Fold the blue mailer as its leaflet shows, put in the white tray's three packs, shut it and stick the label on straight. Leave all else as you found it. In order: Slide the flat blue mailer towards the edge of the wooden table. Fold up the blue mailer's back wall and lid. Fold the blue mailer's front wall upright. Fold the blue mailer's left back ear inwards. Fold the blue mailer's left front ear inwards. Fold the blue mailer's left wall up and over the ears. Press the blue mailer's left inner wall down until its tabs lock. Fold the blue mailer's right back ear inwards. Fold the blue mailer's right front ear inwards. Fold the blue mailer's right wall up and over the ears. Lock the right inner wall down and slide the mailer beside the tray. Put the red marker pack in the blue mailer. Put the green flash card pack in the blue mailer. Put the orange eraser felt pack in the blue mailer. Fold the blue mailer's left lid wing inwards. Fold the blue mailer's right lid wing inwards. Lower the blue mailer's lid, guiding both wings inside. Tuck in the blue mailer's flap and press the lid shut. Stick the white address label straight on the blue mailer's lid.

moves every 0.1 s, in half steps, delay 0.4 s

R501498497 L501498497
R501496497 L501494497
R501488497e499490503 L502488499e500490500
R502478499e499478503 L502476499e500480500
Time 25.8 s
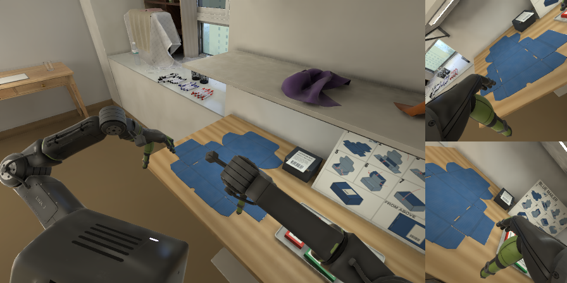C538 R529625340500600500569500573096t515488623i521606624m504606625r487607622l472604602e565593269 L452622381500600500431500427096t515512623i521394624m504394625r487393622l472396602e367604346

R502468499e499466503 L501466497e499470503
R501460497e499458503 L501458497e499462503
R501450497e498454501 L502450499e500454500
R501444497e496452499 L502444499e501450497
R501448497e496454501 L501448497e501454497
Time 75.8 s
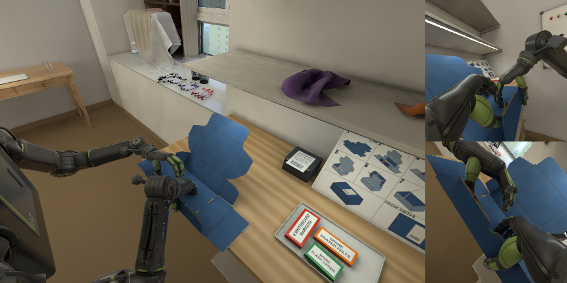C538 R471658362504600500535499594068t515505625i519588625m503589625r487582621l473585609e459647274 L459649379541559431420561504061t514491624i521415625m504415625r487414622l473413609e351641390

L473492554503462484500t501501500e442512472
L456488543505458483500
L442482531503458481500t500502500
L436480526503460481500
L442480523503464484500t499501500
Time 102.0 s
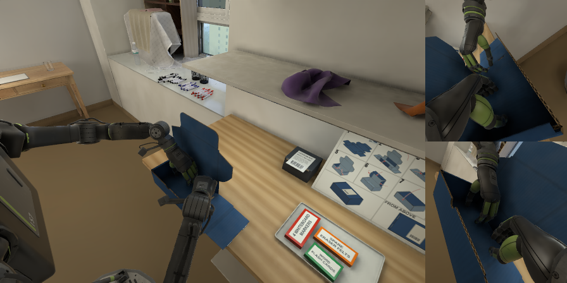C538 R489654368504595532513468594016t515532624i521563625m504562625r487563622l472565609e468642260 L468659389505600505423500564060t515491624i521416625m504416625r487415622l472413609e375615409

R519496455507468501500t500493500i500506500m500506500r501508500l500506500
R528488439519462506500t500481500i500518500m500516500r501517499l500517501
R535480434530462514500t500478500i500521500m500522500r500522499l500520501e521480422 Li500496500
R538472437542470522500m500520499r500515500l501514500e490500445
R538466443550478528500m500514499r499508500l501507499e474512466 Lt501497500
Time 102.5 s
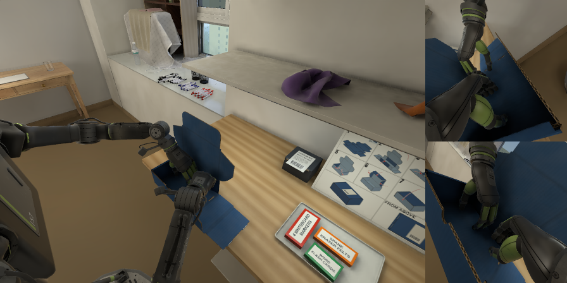C538 R489654370506595532517468593016t515531624i521563625m504563625r488563622l472565609e465644266 L468659389505600505423500564060t515490624i521414625m504416625r487415622l472413609e375615409

R532472432549490533500m500504500
R522484415543498536500m500498500l500501500
R509496400533508538500 Li500496500
R494504398526516540500m500497500
R468510434512524538500 Lt501497501
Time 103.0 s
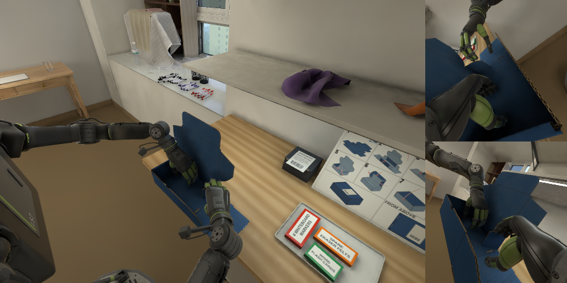C538 R497646355479576561501438578062t515509624i521584625m504589625r488585621l473587609e467641249 L468659389505600505423500564061t515491624i521415625m504416625r487415622l472413609e375615409

R448514483498532536500r500499500
R465508530493526526500 Li501496500
R499502561495514514500
R520498577497500503500 Lt502496500
R523496579501490496500
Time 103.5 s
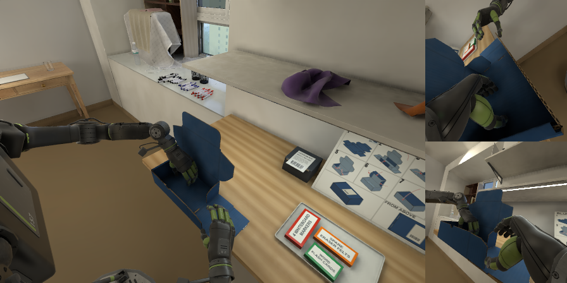C538 R494646334469550581535427559061t515508624i521585625m504585625r487586621l473587609e449647236 L468659389505600505423500564061t515491624i521415625m504416625r487415622l472413609e375615409

R503494578504478490500t501502500 Lt502496500i501498500
R480496573504466487500
R464498567498456490500 Li500499500
R454500558490450496500t500503500 Li500499501
R443500546484452499500
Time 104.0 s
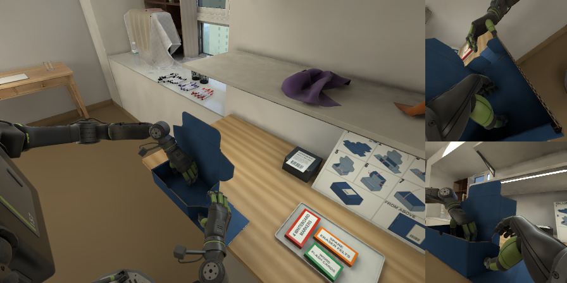C538 R495646351468550581542431559063t515506624i521585625m504585625r487585621l473587609e449649243 L469659389505600506423500564062t515491624i521414625m504416625r487415622l472413609e376615409

R437502532482456502500t501502501r500501501 Lt502495500i500500501
R440504516485462502500t501502501
R452502503489472503500 Lt501496500i500498500
R471500496495484503500 Lt500494500i499501500m500501500
R493498496499496501500t501500500 Lt500491500i499503500m500502500
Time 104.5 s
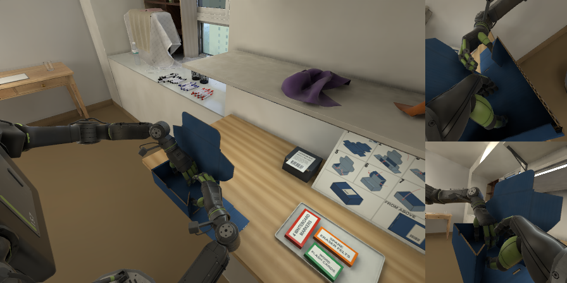C538 R482646366441557557510434575060t514509624i521585625m504585625r487585621l473587609e464645261 L469659389505600505423500564062t515492624i521415626m504416625r487415622l472413609e375615409

R514498496503510500500t501499500
R535498494508522500500r500500499 Lt501492500
R552494487514532496500t501498499 Lt501493500
R557492478517540496500 Lt501494500i500502500
R548488462517546496500t501498499e457522440 Lt501495500
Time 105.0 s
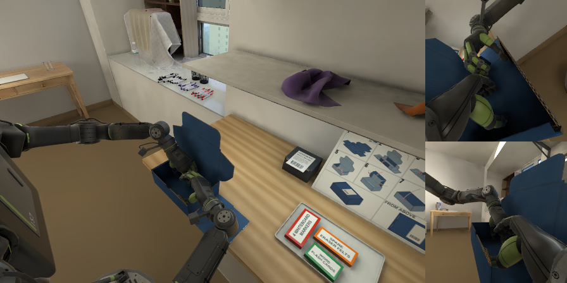C538 R473647366431559543498440580059t515511625i521585625m504585625r487585622l473587609e468642266 L468659389505600505423501564061t514491624i521414626m504417625r487415622l472413609e375615409

R535484449515546495500t501498500 Lt501496500i500501500m500499500
R528482442515544495500t500499500 Lt501496500
R524484443517544493500 Lt501497500
R520486451515540495500
R516488461511532497500
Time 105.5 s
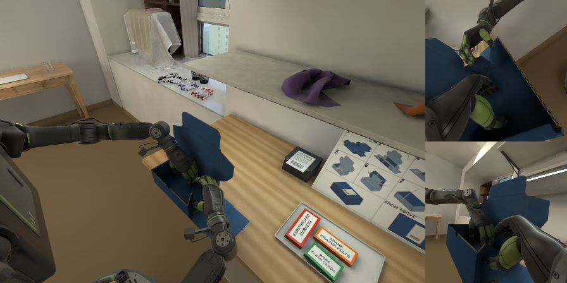C538 R487645361453553571522430567061t515509624i521585625m504585625r487585621l473587609e461646256 L469659389505600505423500564061t514492624i521415625m504417625r487415622l472413609e375615409

R510492477507518498500
R504498493 Lt501497500
hold
Li500499500
hold
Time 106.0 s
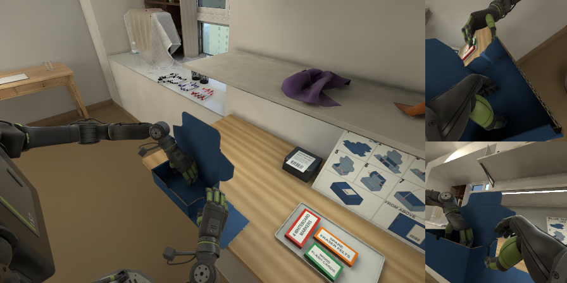C538 R494641348484544588539421547061t516508624i521585625m504585625r487585621l473587609e443651244 L469659389505600505423501564062t514492624i521415625m504416625r487415622l472413609e375615409

Lt501498501
R502500489504502501500t499490500i500511500m500510500r500511501l500507498
R509502465517506502500t500481500i500521499m500520500r500519501l500515494
R517504440529510504500t500482499l500515494 Lt501497500
R524508417541514505500m500512500e442510510 Lt501495500i500501500
R526522405541514505500t500496499r500505499l499504498e456506507 Lt501494500
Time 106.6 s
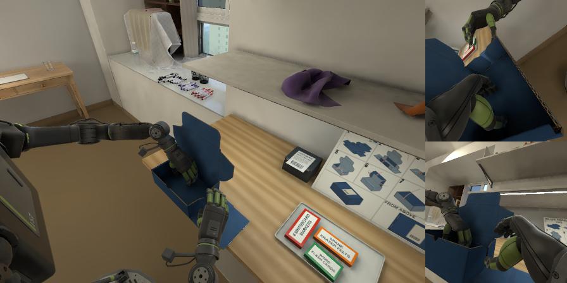C538 R495640348485544589540421546061t516508624i521585625m504585625r487585621l473587609e441652243 L469659389505600505423501564062t514492624i521415625m504416625r487415622l472413609e375615409

R523550405529510504500e473502506
R522566431514504502500e498502509 Lt501496500
R524566473506502500500e522502517 Li500501500
R528550514 Lt501497500
R529522539
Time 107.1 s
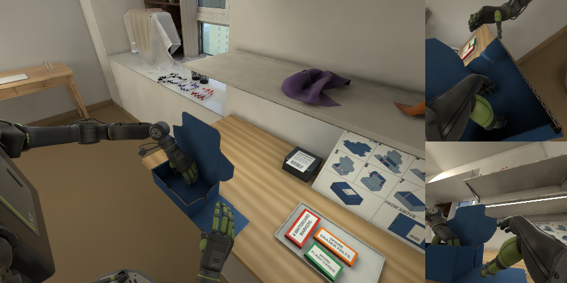C538 R500642330493517598546413519096t515488623i521606624m504606625r487605622l473602603e429654246 L468659389505600506423500564061t514492624i521415625m504416625r487415622l472413609e375615409

R526490542499498501500
R521456524497500506500
R524440516496494510500 Lt501497500
R533446529492480512500
R544456550488468513500 Li501500500
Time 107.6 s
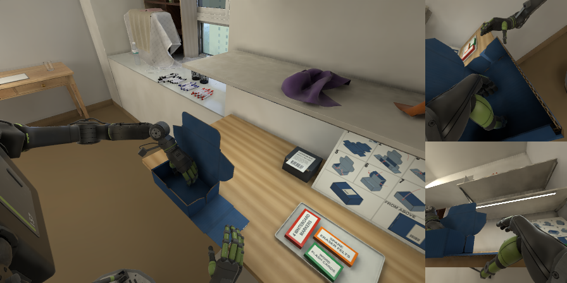C538 R507656325495510599546412511096t515487623i521606624m504606625r487607621l472604602e433654252 L469659388505600505423500564062t514492624i520415625m504416625r487415622l472413609e375615408

R546464560483464519500t500502500 Lt501498501i501500501
R543470566476462527500
R539474570470460530500t500502501
R529482566467464537500t500503501i500492501m500495500r500494500l500496502 Lt501496500
R513490555464474546500 Lt501494500i500501500
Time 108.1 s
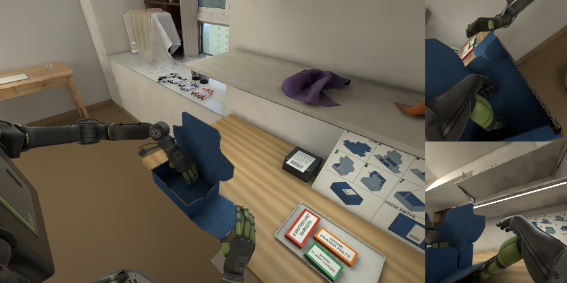C538 R514643334480514597552418523096t515487623i521606624m504606625r487607621l472604602e447652252 L469659388505600506423500564062t514492624i520415625m504416625r487415622l472413609e375615408

R501498544463482553500m500495500r500495500l500498501 Lt501492500i500502500m500501500
R491502537462486554500t501506502m500499500r500497500l500498501 Lt501493500
R489504533465490552500t501511504i500497501m500499500 Lt501494500i500501500
R490504526471494541500t501515504i500495501m500498500 Lt501495500m500499500
R492502517480496528500t501516503i500494501m500497500 Lt501496500
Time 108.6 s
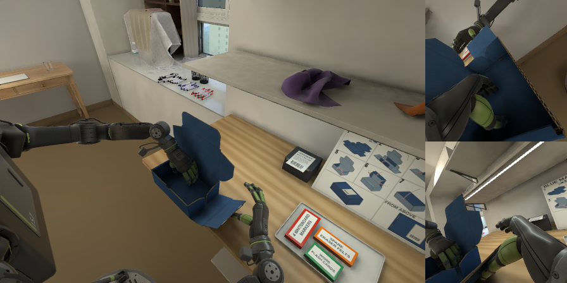C538 R522639350442525578560448561096t514487622i521599625m504603625r487602621l472601604e474638258 L469659389505600505423500564062t515493624i521416625m504416625r487415622l472413609e375615409

R495500509491498513500 Li500500501
Rt501508501m500498500
R499498501500502500500t501505500m500498500 Lt501497500
Rt501490498i500507499m499500500l500499501
Rt502487497m500501500 Lt501496500
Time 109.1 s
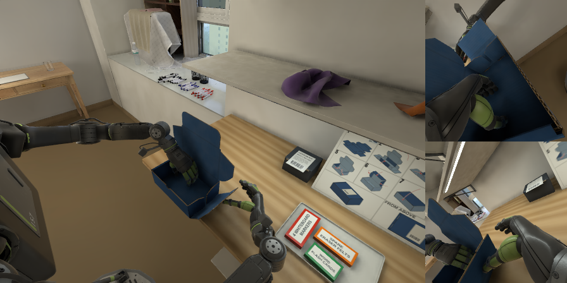C538 R519640358426518565565495576082t514499626i521593626m504599625r487599621l472599605e481631260 L469659389505600505423500564062t514492624i521415625m504417625r487415622l472413609e375615409

Rt502486497m500501500l501500500
Rt502491498
Rl500501500
R490500505495494506500
R481504512486484512500t502500499
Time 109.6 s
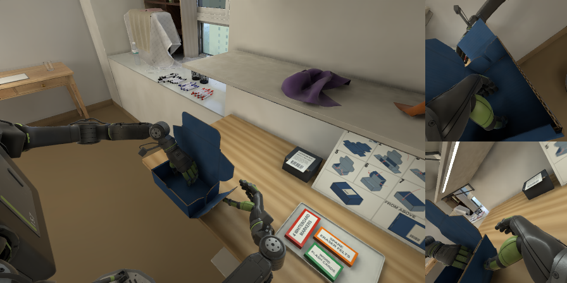C538 R519640358426517565565496576084t514498625i521597626m504598625r487599621l472598606e481631260 L469659389505600505423501564062t514493624i521416626m504416625r487415622l472413609e375615409

R469506520477476520500t502501500
R456510528469468529500t501502500
R452510535469466529500t501503501
R454502537476470521500
R455496532485480514500t500503501
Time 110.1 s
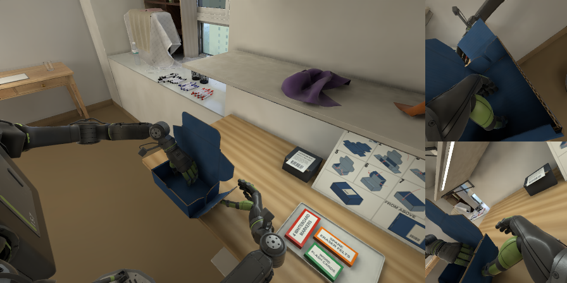C538 R517640359422517560561503579092t515491623i521598625m504598625r487599621l473598606e483630262 L469659389505600505423501564062t514492624i521416626m504416625r487415622l472413609e375615409

R456492528495490509500t499503501
R458492526503500503500t499503501e491514498
R462498528507506498500t499501500m500501500e486522485 Lt501495500i500501499
R466502529508510497500t499494499i500503500m500506500r500506500l499506497 Lm500501500
R465506533512514495500t499495500i500505500m500501500r500503500l500503499 Li500501500
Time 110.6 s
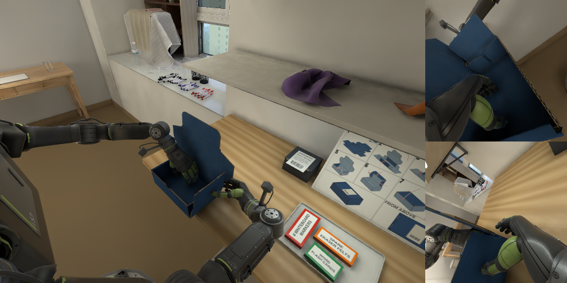C538 R505641366406509533534533588090t517493624i521598625m504598625r487599621l472597606e487622277 L469659389505600505423501564062t515492624i521415626m504416625r487415622l472413609e375615409

R474506538519518490500t499494499i500506499m500506500r500506500l500506497 Lt501495501
R491510540526522486500i500504499 Li500500501m500499500
R508508536530522484500m500505500
R519506530529518483500t497505502 Lt501498500
R518502519519512488500t496506502
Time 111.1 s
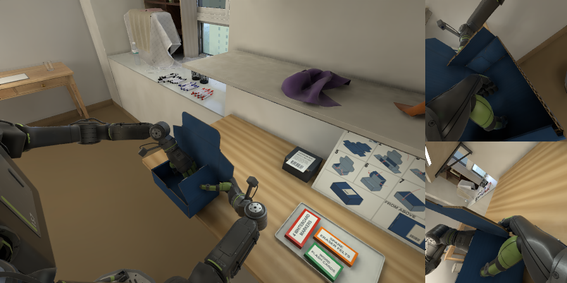C538 R496641374408507538538527588096t516487623i521602625m504602625r487603622l472601604e483628275 L469659388505600505423500564062t514493624i521416625m504417625r487415622l472413609e375615409

Rt496506502
Rt495506501
R501502501501502499500
Rt494505501
hold
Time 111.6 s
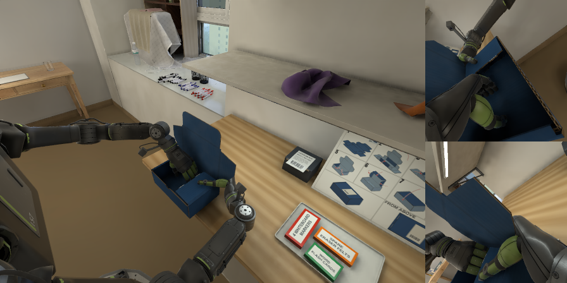C538 R497642383415507553553502585096t518484622i521606624m504606625r487607621l472604602e477633280 L469659389505600505423501564061t514491624i521415625m504416625r487415622l472413609e375615409

hold
Rt495504500 Li500499500
hold
L489504501t501499500
L483482498i501500500
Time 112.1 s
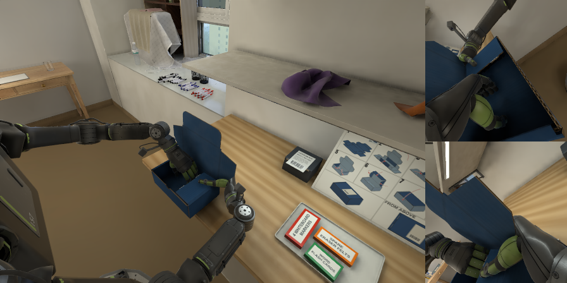C538 R497642383416507554554501584096t516488623i521606624m504606625r487607621l472604602e476633280 L469659388505600505423501564061t514492624i521416625m504416625r487415622l472413609e375615409

R501502499 L479448487i501502500
Rt497502500 L480416474500502500500
L486412453500504503500e514462515
L495420431500506506500
L517442418500508508500
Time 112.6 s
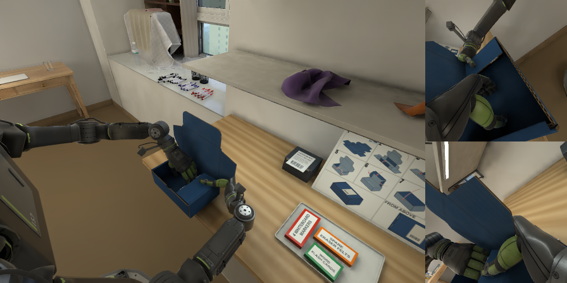C538 R498642383416507554554501584096t515491623i521606624m504606625r487607621l472604602e476634280 L467658388504600505423500564060t515490624i521414625m504416625r487415622l472413609e374615409

L542466414499508507500
Rt497500500 L561484415499506507500
L569496417499506507500t500498500i500503500m500502500r500502500l500503500
L565506427500506506500t500495500i500502500m500501500
L552514439503506505500t500498500r500501500
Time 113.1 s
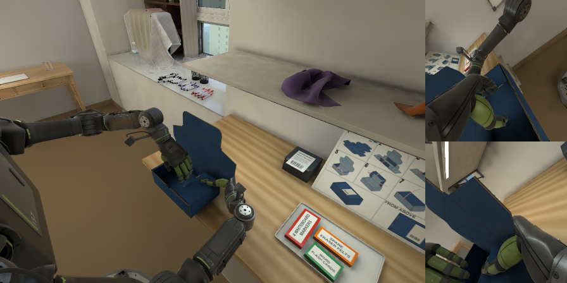C538 R498642383416507554554501584096t515493623i521606624m504606625r487607621l472604602e476634280 L466638375501600505426497567060t515490624i521416625m504416625r487415622l472413609e380606411

L531524463506504505500m500501500r500501500
L508536488507502507500t500498500i500502500m500502500r500502500l500502500
L495534503506500505500t500496500m500501500r500503500
Rt497500499 L490524508t500499500m500501500r500502500l500502500
R499494499 L493516507t500497500i500505500m500505500r500505500l500504500
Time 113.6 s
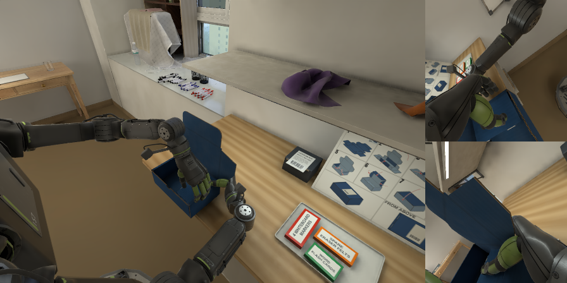C538 R498642383416507554554501584096t516493624i521606624m504606625r487607621l472604602e476634279 L483638354494600506430492571055t515487624i521418625m504417625r487417622l472416609e403604397

R497484500 L495514506t500496500r500505500l500506500
R497476500t499500500 L495514503499500499500t500496501i500505500m500505500r500505500
R494474500t501500501 L496516502497500497500t500500501i500501500m499500500r500505500l500504500
R494482500t502500501 L497518500494500495500t500495500i500502500m500501500
R497490500500502500500 L496518502491500492500
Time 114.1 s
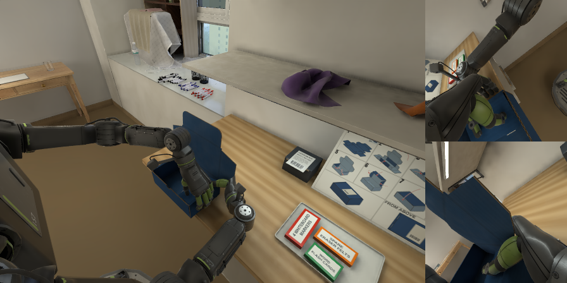C538 R498642383416507554554501584096t513493623i521606624m504606625r487607621l472604602e476634279 L483646353490599510431486571050t515485624i521420625m504419625r488420622l472419609e404605395

Rt502500500 L496520502488500489500t500493499i500504500m500502500r500503500l500503500
Rt502500500 L495520503487500488500i500504500m500503500r500503500l500503500
L494522500485500487500t500495500i500504500m500503500r500503500l500503500
Rt501499499 L494522500486500485500t500496500i500503500m500503500r500503500l500503500
L496522502491500489500t500496500i500503500m500503500r500503500l500503500
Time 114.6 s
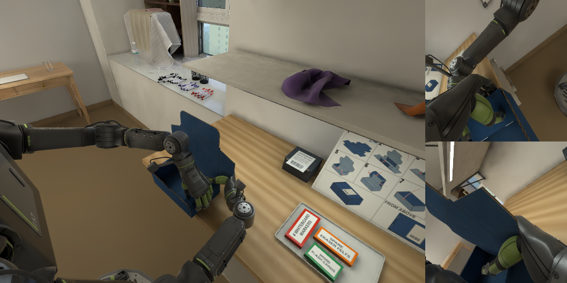C538 R497638383416507555555501584096t514493624i521606624m504606625r487607621l472604602e477634278 L483650354493600507431491572040t515479624i521425625m504424625r488427622l472425609e402609395

Rt501500500 L497522500t500495499i500504499m500503500r500504500l500503500
R497498500 L499518499t500494499i500506499m500503500r500502499l501503500
L501512496501504501500t500493499i499506499m500503500r500502499
Rt500501500 L503506494504506504500t501493499i499506499m500503499r500502499l500502500
Rt499500500 L502506491506508505500t501491498r500501500
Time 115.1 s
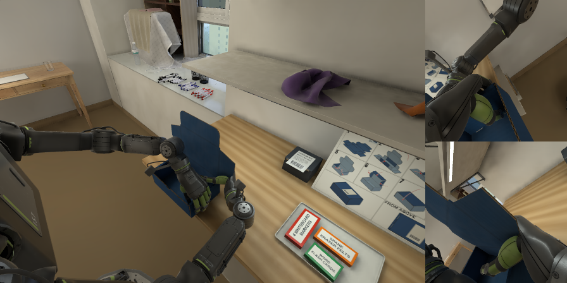C538 R498638383417507555555500584096t516493623i521606624m504606625r487607621l472604602e477634278 L483655354504600496431506572031t515474624i521429626m504428625r488431622l472430609e395616396

Rt499500500 L504506490506508505500t501489498i500505499
L504506490506508505500t500488497i500506499m500501500r500501500
L504506490507508507500t500487497m500501500
L504508490507508507500t499485496m500501500
L502506491507508507500t499485496i500507499m500501500r500501500
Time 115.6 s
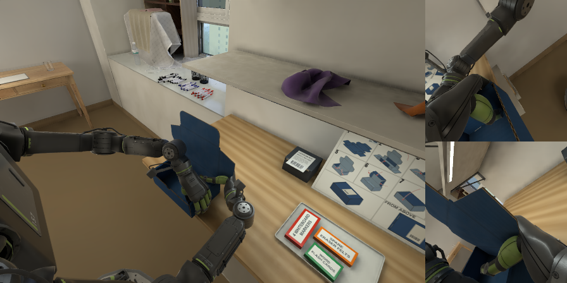C538 R497638383417507555555500584096t517493623i521606624m504606625r487607621l472604602e477634278 L484657353502600498434503575026t516473624i520432625m504432624r488434621l472433609e397616394

Rt499500500 L498506496509506508500t499484495i500507498m500501499e519482490
L499506499510504507500t499483495i500508498m500502499r500501500
L499506499509502505500t499482495i500509498r500502500
L497506497501500501500t499482495i500510498
L497504500496500496500t498480494r500502500
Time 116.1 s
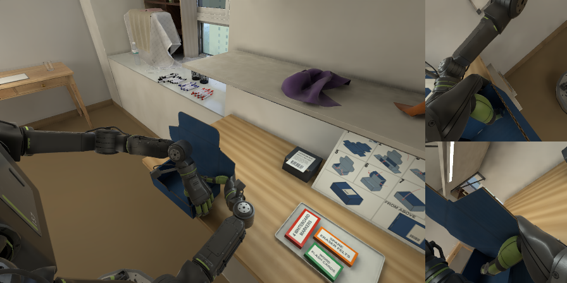C538 R497638383417507555555500584096t516493624i521606624m504606625r487607621l472604602e477634278 L485658352496600505439494579024t517473624i520433625m504434624r488435621l472433609e403613392

R497502500 L496504502488502492500t499479493i500510497r500502500
R497506500 L496504502485502489500
R497506500 Lt498478492i500513496m500503499r500499500
Rt501500500 L497504497496500496500
Rt500497500 Lt498478492i500515496m500504499r500501500
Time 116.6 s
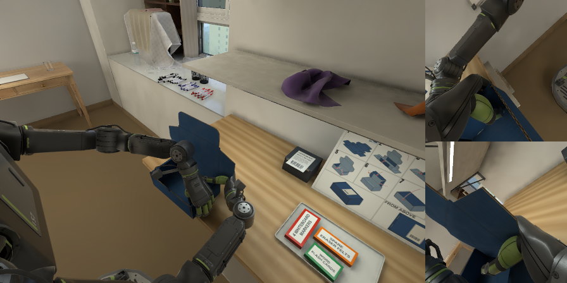C538 R497638383417507555555500584096t515493624i521606624m504606625r487607621l472604602e477633278 L485658352494599508440490579023t517472623i520433625m504435624r488437621l472433609e404610391

hold
Rt500497499 Lt499477491i500516495m500505498r500502499
Rt500497499 Lr500500499
hold
Rt500499499 Lt498478492r500502499
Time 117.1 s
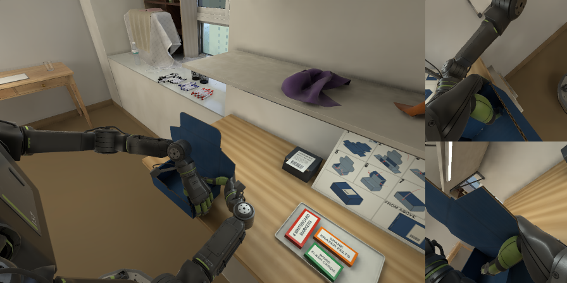C538 R498639383417507555555500584096t515492624i521606624m504606625r487607621l472604602e476634278 L485658352499600502439498580022t516470623i520432625m504434624r487436621l472433609e401613393

hold
Rt500502500 Lt499479493i500518495m501507498l500503500
Rt500503501
Rt500504502
Lt500482493i500518495m500507498l500502500
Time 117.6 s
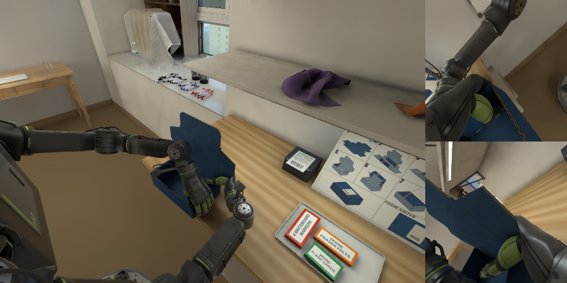C538 R498639383416507555555500584096t515488623i521606624m504606625r487607621l472604602e476634278 L485658352499600501439498580018t515466622i520433625m504435623r487437621l472433609e401613393

R497498500
Rt501501500 Lt501485494i500515495m500504500l501503500
Rt501500499 Lt502483493i500515495m500504500
Lt502482493l500503500
Li499515495m500504499
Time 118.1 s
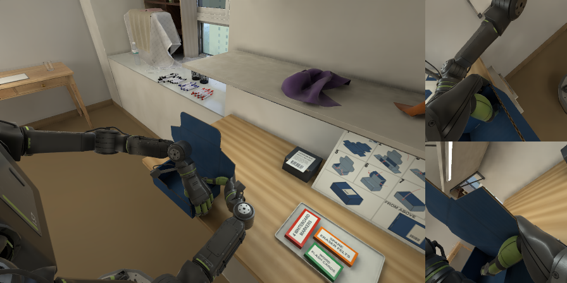C538 R498639383417507555555500584096t515492624i521606624m504606625r487607621l472604602e476634278 L485658352499600501440499580006t514460621i521438624m505440623r487439620l472436609e401614393

Lt502481492i498516494m500505498l500502500
hold
Rt499500501
hold
hold
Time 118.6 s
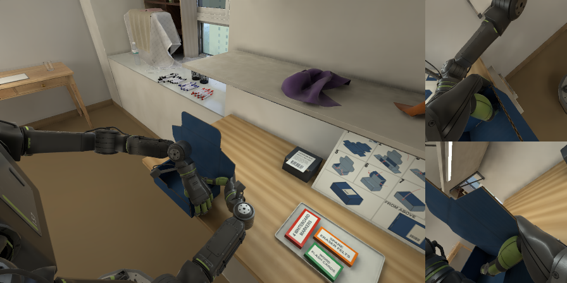C538 R498639383417507555555500584096t516493623i521606624m504606625r487607621l472604602e476634278 L485658352499600501440499580004t514460622i521440625m504442623r487439620l472441609e401614393

Rt500501500 Lt503480492i500517494m500506498l500501500
Rt500500499
R497498500500496500500 L496500502501500501500
R497496503500494500500 L496502502503500503500
R497494506501492499500t500500501 L497502500504502504500t503479491i499518494m501507497l500501500
R497494506501490499500t500500501
R499494504500492500500 L497502500506500503500
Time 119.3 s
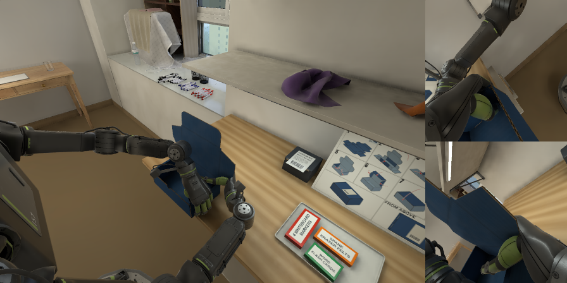C538 R498639383417507555555500584096t516493624i521606624m504606625r487607621l472604602e476634278 L485658352499600501440499580004t514460622i521440625m504442624r487439620l473442609e401614393

Rt500500499 L496504499509500505500
R497496500 L496504499509500508500
L496504499510500509500
L496504499504502504500
L494504500496502496500t503476489i498516493
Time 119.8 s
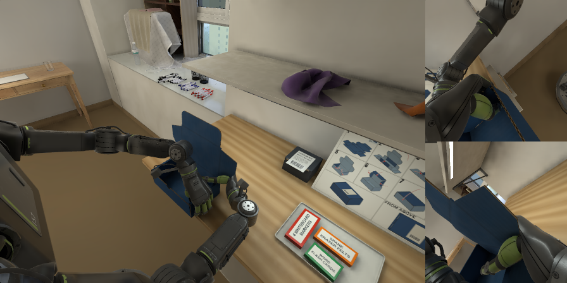C538 R498639384413506549549500587096t516492624i521606624m504606625r487607621l472604602e478631283 L485658352497600504440495580004t515461623i523441625m505443624r487439620l472443609e402612392

L493504502490502491500
L492502503488502492500
L493502502491500495500
L494502500496500496500
hold
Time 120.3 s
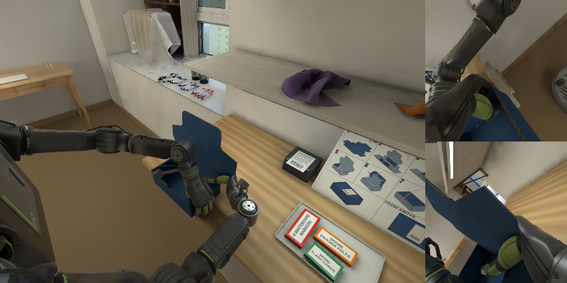C538 R498639384413506549549500587096t515492623i521606624m504606625r487607621l472604602e478631283 L485658352494600508440490579004t515462623i523442625m505444623r487439620l472443609e404611391

Rt501500500 Lt503477490m500507496
hold
hold
hold
R497508500
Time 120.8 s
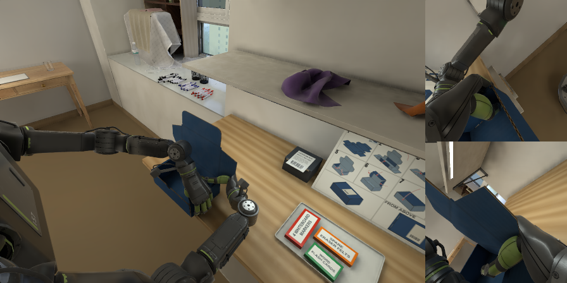C538 R498639384413506549549500587096t516492623i521606624m504606625r487607621l472604602e478631283 L485658352499600501440499580004t515461623i523441625m505443623r487439620l472443609e401614393

R497518500 L496504499t503482493i498512495m500506497r500500501
R496524499 Lt502486495i498511496m500505497
R496524499 Lt502488496i498509497m500504498
R497526500t498500500 Lt502490497i499508498r500501500
R496530499t494500500 Lt502491497i499508497m500503498
R496528499t491501500
Rt490501501 Lt502492497i499507497
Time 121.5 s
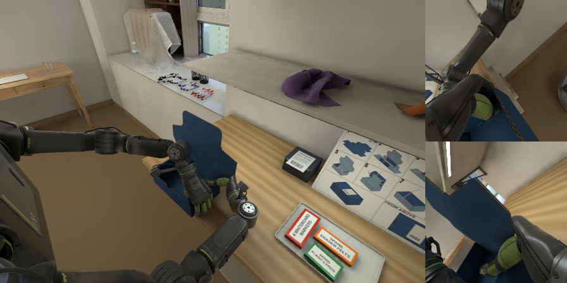C538 R498642384413506549549500587096t519492623i521606624m504606625r487607621l472604602e477631284 L485658352499600501440499580005t515462623i522441625m504443623r487439621l472443609e401614392

Rt483502500 Li500507498m500503499
Rt486502501
Rt479504500 Lt503492498i500506499
R494520497t484503500 Lm500502499
Rt483504500
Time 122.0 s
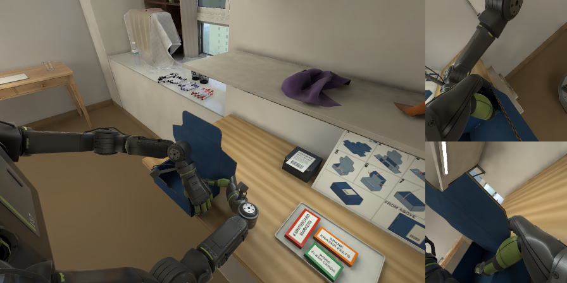C538 R498644384413508549549501587096t528489623i521606624m504606625r487607621l472604602e477630286 L485658352499600501440498580005t514463623i521442625m504443623r487439621l472443609e401614392

Rt483504500
Rt482504500
hold
hold
hold
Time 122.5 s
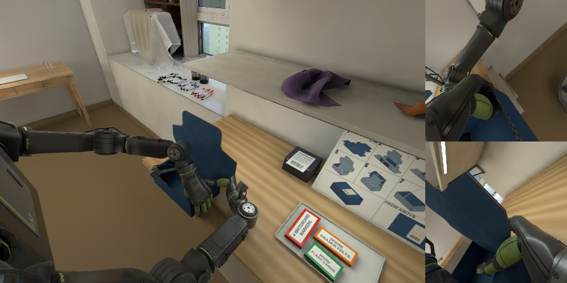C538 R498644384413508549549502587096t524490623i521606624m504606625r487607621l472604602e477630285 L485658352499600501440499580006t515463624i521441625m504443623r487439621l472443609e401614392

Rt483503500
Rt484503500
hold
Rt485505500
Rt486504500
hold
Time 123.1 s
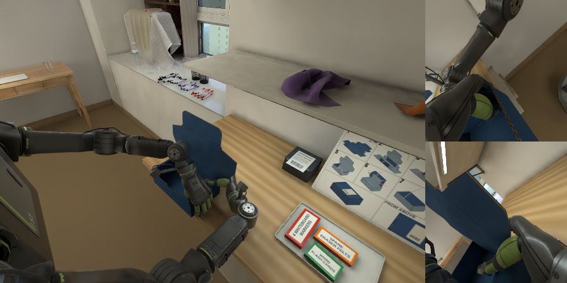C538 R498644384413508549549502587096t523489623i521606624m504606625r487607621l472604602e477630285 L485658352499600501440499580006t515463624i521442625m504443623r487439621l472443609e401614392

hold
Rt487502500
Rt488502500
hold
Rt488502500
hold
Rt488502500
hold
hold
Rt488501500
hold
Rt488501500
hold
Rt488502500
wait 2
Rt488501500
hold
Rt488502500
hold
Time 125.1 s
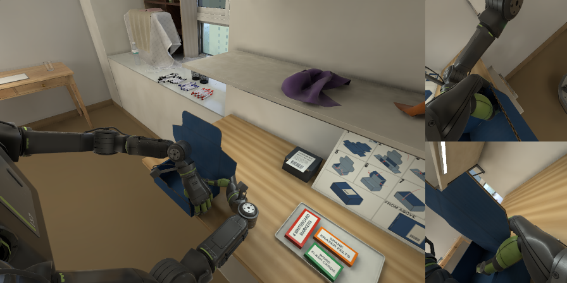C538 R498644384413509549549502587096t527491623i521606624m504606625r487607621l472604602e477630285 L485658352499600501440499580006t515463624i521442625m504443623r487439621l472443609e401614392

hold
Rt484502500
Rt488501501
Rt484502500
Rt488502501
Rt484504500
Rt488502501
Rt484503500
Rt488502501
hold
Rt489503500
hold
Rt488503500
Rt484502500
Rt487502501
Rt483502501
Rt488502501
Rt484504500
Rt488504500
hold
Rt485502500
Rt488501501
Rt484502500
Rt488503501
hold
Rt484503500
Rt488503500
hold
Rt484502500
Rt488501501
Rt484502500
Rt488503501
hold
Rt484503500
Rt488503501
hold
